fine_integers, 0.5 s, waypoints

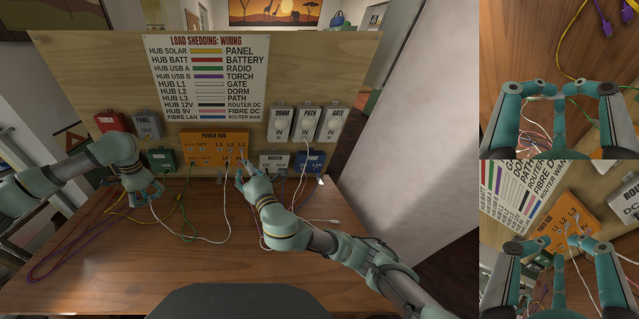R 543 -20 259, 95 31 0, 6 -16 -99, 32, tips 0 -24 147, 21 12 147, -21 12 147. L 503 338 136, 1 0 -100, 68 74 1, 11, tips 0 14 131, 10 -5 131, -13 -7 132. Base. Head 0 36. Camera 113 2 608, 81 0 -59, 0 -100 0
54313,-1982,25850,-14416,8668,-11037,3219,0,-2372,14665,2116,1192,14683,-2102,1214,14662,50286,33842,13618,11363,29141,86,1102,0,1373,13104,1050,-537,13059,-1331,-692,13162,0,0,0,11,6279

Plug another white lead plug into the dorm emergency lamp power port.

50074,5541,26339,-14683,7989,-10394,3255,0,-2370,14669,2259,1320,14673,-2091,1212,14666,53141,21214,19382,11882,29079,-19,0,0,1091,12926,947,-837,13058,-685,-94,12670,-3,-6,0,18,6280
